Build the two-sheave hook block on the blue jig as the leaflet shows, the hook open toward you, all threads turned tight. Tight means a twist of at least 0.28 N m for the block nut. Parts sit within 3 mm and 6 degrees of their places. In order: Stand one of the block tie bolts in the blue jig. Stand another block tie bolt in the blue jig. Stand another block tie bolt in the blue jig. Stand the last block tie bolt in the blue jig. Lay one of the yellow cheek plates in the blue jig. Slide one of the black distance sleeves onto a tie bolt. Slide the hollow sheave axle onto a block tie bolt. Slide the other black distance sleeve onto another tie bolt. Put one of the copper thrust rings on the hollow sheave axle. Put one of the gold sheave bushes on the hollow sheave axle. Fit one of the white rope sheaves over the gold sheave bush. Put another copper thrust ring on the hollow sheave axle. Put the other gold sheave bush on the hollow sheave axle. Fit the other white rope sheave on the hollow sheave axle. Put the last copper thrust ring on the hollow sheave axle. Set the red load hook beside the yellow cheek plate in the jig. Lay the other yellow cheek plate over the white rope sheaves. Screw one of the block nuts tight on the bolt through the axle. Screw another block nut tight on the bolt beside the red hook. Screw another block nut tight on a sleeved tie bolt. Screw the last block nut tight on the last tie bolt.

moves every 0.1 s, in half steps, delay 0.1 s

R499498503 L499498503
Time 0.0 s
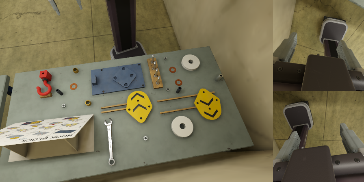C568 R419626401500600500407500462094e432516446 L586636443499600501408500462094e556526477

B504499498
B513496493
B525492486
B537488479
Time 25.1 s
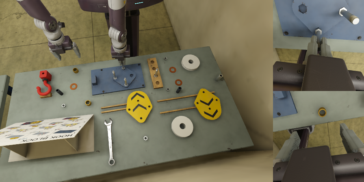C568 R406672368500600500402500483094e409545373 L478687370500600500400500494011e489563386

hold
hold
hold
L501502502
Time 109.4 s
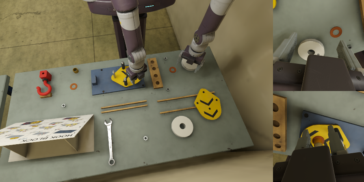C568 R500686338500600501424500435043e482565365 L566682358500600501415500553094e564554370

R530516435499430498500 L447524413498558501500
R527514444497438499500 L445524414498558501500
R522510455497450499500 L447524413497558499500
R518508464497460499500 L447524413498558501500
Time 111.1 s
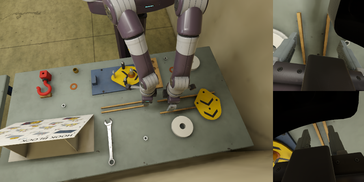C568 R511693314500600500503500400043e485586356 L542695315500600500497500600094e540581357

B512508500
B524515500
B536523500
B544528500
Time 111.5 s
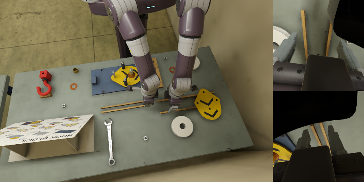C568 R514693311501600500503500400043e489587351 L545694311500600500497500600094e544581352

B549531500
B549532500
B546530500
B537524500
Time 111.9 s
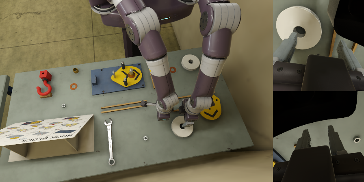C568 R533694290500600500503500400043e509586330 L564695290500600500497500600094e564581331

B528518500
B515509500
hold
hold
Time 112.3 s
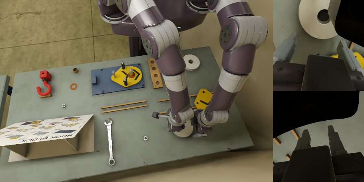C568 R541694281500600500503501400043e515586324 L572695282499600500497500600094e570580324

hold
hold
hold
hold
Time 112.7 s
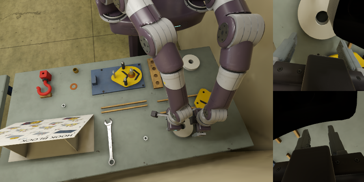C568 R540693282500600500503500400043e515586323 L571694283500600500497500600094e570581324

hold
hold
hold
hold
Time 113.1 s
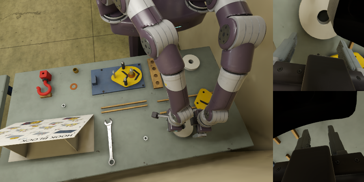C568 R540693282500600500503500400043e515586323 L571695282500600500497500600094e570581324

R501514497500500500460 L500514504
R504530494500500500460 L502530508
R502540495500500500467 L501540506
R499542498 L499542503
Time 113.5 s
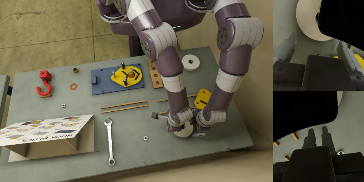C568 R541698281500600501503501400000e515593323 L571699283500600500497500600094e570586324

R497536504 L499534503
R499524503 L497524504
R504512503 L495512503
R508504503 L491502500
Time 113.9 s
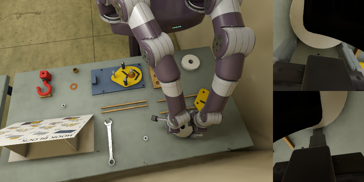C568 R541704280500600501503501400000e515598323 L571706283500600500497500600094e570591324

R510498502 L489498501
R506498504 L490498503
R505498502 L493498504
R507498501 L492498502
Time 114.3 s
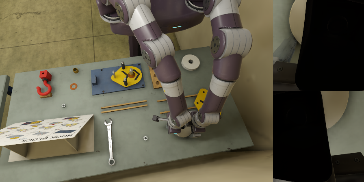C568 R542705281500600500503500400000e515600323 L570706283500600500497500600094e569592324

hold
hold
R507494501 L492494502
R507488501 L492488502
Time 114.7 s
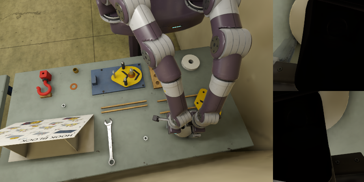C568 R542705281499600501503501400000e516600323 L570706283500600500496500600094e569592324

R507482501 L490482503
R508480503 L490480503
R510478502 L489478501
R512480501 L489480501
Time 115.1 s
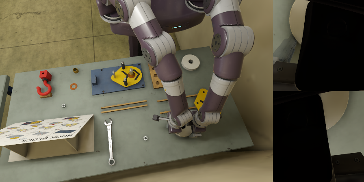C568 R542702281499600501503501400000e516596323 L570703283501600500497500600094e568588324

R511486499
hold
hold
R501490506 L477490507
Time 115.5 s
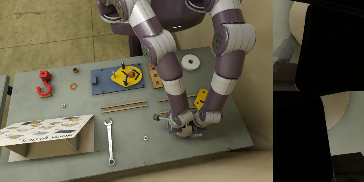C568 R542701281499600501503501400000e516595323 L570702283501600500496500600094e568587324

R488486515 L465486515
R471478523 L448480526
R458474532 L434474533
R442468541 L420470541
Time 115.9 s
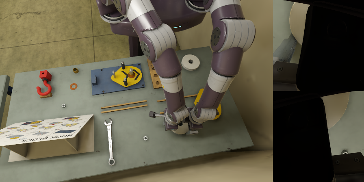C568 R535698286499600501503501400000e513586323 L562699288501600500497500600094e563582324

R434466547 L410466548
R429464550 L405464551
R427462550 L403464551
R429462550 L405464551
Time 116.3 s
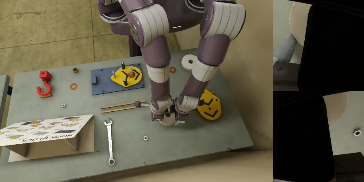C568 R518692296500600500503500400000e505572325 L545693298502600500497500600094e551572328

R429464550 L405464551
R427464550 L402464550
R430464549 L404464549
R434466547 L407466547
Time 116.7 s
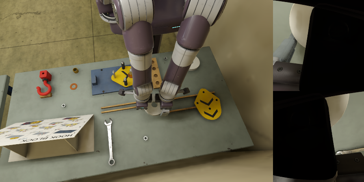C568 R502686306500600500503500400000e497564327 L530687308502600501497499600094e541566333

R441468543 L413468544
R449472537 L422472537
R459476530 L432476530
R470480524 L441480525
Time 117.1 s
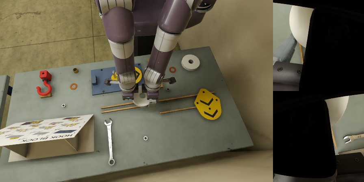C568 R488681314500600500503500400000e487556330 L516681317502600501496499600094e530561340

R479482520 L449482519
R487486513 L460486514
R496490509 L466488508
R504492504
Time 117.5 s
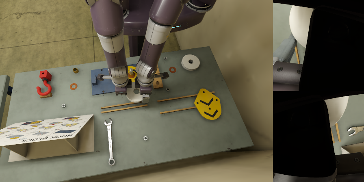C568 R481678318499600500503500400000e481553331 L509679321502600501496499600094e525558344

hold
hold
hold
hold
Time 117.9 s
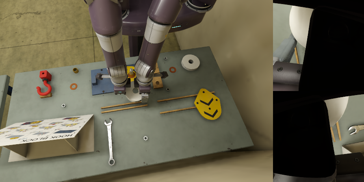C568 R480678319499600501503501400000e480552332 L509679321502600501496499600094e525558345

B498500500
B496500500
B494500500
L485494501 B493500500
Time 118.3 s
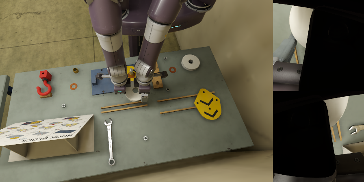C568 R480678320499600501503501400000e480552333 L508679322502600501496499600094e525558346

B492500500
B491500500
B491500500
B490500500
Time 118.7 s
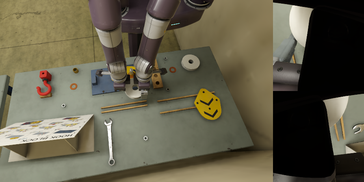C568 R479678324499600501503501400000e479552337 L508679327502600501496499600094e524558350

B490500500
B489500500
B489500500
B490500500
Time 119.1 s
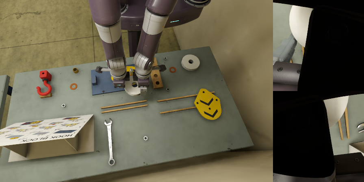C568 R479678328499600501503501400000e479552340 L507679330502600501496499600094e523558353

B491500500
B492500500
B493500500
B494500500
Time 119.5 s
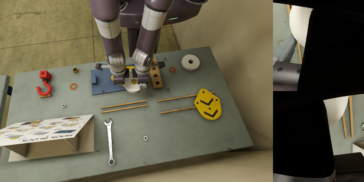C568 R478678332499600501503501400000e478552345 L506679334502600501496499600094e522558358

B495500500
B497500500
hold
B499500500
